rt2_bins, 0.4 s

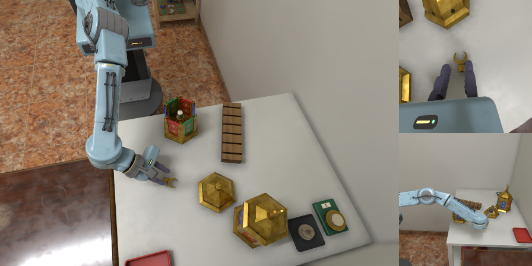R 826 143 45, 38 64 -67, 86 -51 0, 29. Camera 1030 180 707, -45 15 -88, 24 97 5

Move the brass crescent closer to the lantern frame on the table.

0 126 131 110 128 128 128 153
